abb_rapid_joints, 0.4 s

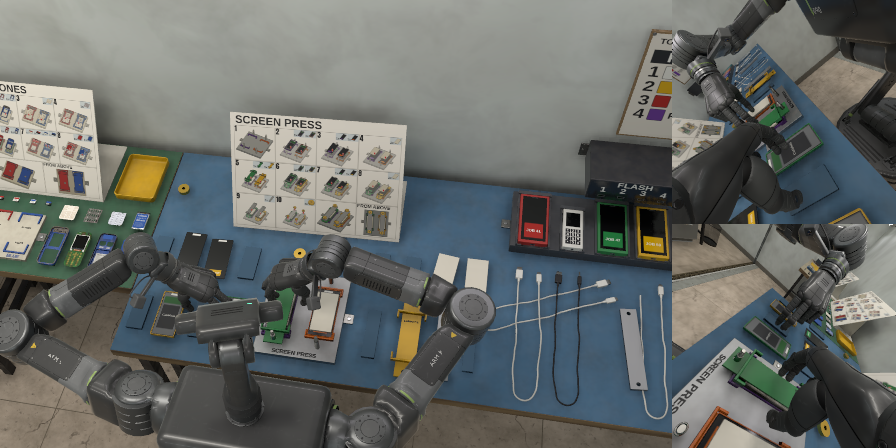R joints 94 31 -78 112 95 -62 -11, 400 29 65, 3 2 -100, 0 100 2, 50, tips 15 14 125, 24 79 125, 7 79 126, -10 42 59, -22 40 53. L joints 79 74 -61 126 116 -72 -41, 346 212 62, 0 -2 -100, 0 100 -2, 61, tips 15 -9 125, 23 -84 125, 6 -85 126, -10 -40 66, -21 -39 59. Torso joints 199. Base. Camera -438 -335 1635, 55 15 -82, 19 -98 -6
T_ROB_R: MoveAbsJ [94.0,30.6,-78.5,111.8,95.3,-61.8,-10.6], vmax, fine, tool0;
T_ROB_R: g_MoveTo 50.3;
T_ROB_R: Set_thumb [15.3,13.7,124.6];
T_ROB_R: Set_index [23.6,78.9,125.4];
T_ROB_R: Set_middle [6.7,79.1,125.6];
T_ROB_R: Set_ring [-9.8,41.6,58.6];
T_ROB_R: Set_little [-21.9,40.3,52.8];
T_ROB_L: MoveAbsJ [78.9,74.3,-61.4,125.7,116.0,-71.5,-41.2], vmax, fine, tool0;
T_ROB_L: g_MoveTo 60.7;
T_ROB_L: Set_thumb [14.6,-8.8,124.6];
T_ROB_L: Set_index [23.4,-84.1,125.0];
T_ROB_L: Set_middle [6.2,-84.9,125.6];
T_ROB_L: Set_ring [-9.5,-40.1,65.6];
T_ROB_L: Set_little [-21.1,-39.0,59.5];
Set_torso [199.1];
Set_base [0.0,0.0,0.0];

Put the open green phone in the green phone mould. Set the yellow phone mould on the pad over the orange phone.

T_ROB_R: MoveAbsJ [91.1,47.9,-74.1,118.8,103.4,-65.3,-21.6], vmax, fine, tool0;
T_ROB_R: g_MoveTo 50.9;
T_ROB_R: Set_thumb [15.4,13.8,124.5];
T_ROB_R: Set_index [23.6,79.3,125.4];
T_ROB_R: Set_middle [6.6,79.4,125.6];
T_ROB_R: Set_ring [-9.8,40.2,65.3];
T_ROB_R: Set_little [-21.3,39.6,57.8];
T_ROB_L: MoveAbsJ [81.6,71.6,-64.5,127.1,113.9,-69.6,-37.2], vmax, fine, tool0;
T_ROB_L: g_MoveTo 60.5;
T_ROB_L: Set_thumb [14.6,-9.1,124.6];
T_ROB_L: Set_index [23.4,-83.5,125.0];
T_ROB_L: Set_middle [6.2,-85.5,125.6];
T_ROB_L: Set_ring [-9.5,-40.0,65.5];
T_ROB_L: Set_little [-20.8,-39.0,59.1];
